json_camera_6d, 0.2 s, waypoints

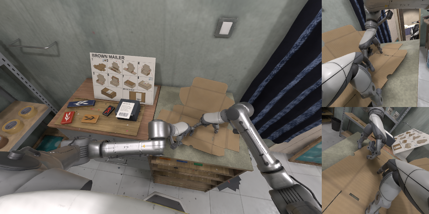R 252 131 748, 0 63 77, -94 -25 21, 75, tips 9 -11 132, 15 112 134, 7 47 80, -11 43 72. L 139 174 701, 30 67 67, -75 60 -26, 37, tips 13 -12 125, 17 -83 124, 6 -47 80, -10 -43 71. Base. Head 15 50. Camera 1539, 0 -64 -77
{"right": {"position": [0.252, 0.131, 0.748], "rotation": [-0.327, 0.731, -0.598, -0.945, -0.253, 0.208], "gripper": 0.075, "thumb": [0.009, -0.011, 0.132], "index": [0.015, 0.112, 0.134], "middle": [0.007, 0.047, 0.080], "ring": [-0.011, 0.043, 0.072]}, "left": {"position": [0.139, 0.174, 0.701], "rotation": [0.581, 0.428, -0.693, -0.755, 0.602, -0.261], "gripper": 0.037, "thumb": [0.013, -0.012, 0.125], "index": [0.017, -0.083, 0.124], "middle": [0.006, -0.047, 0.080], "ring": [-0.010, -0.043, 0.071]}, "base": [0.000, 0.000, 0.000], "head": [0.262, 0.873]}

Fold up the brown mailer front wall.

{"right": {"position": [0.253, 0.143, 0.755], "rotation": [-0.303, 0.728, -0.615, -0.953, -0.224, 0.205], "gripper": 0.059, "thumb": [0.010, -0.005, 0.134], "index": [0.022, 0.098, 0.138], "middle": [0.007, 0.047, 0.080], "ring": [-0.011, 0.043, 0.071]}, "left": {"position": [0.143, 0.157, 0.698], "rotation": [0.574, 0.435, -0.694, -0.759, 0.600, -0.252], "gripper": 0.022, "thumb": [0.016, -0.029, 0.121], "index": [0.017, -0.083, 0.124], "middle": [0.006, -0.047, 0.081], "ring": [-0.010, -0.043, 0.071]}, "base": [0.000, 0.000, 0.000], "head": [0.261, 0.873]}
